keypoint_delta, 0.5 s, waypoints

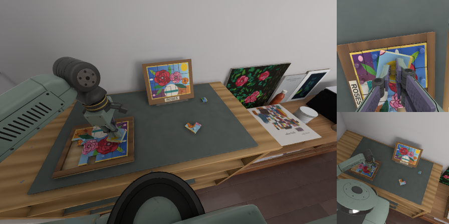R -211 379 246, 1 100 0, 8 0 -100, 9. Base. Camera 465, 0 73 68, 100 0 0

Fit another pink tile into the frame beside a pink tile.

R375506432495500489503499509 B500500500
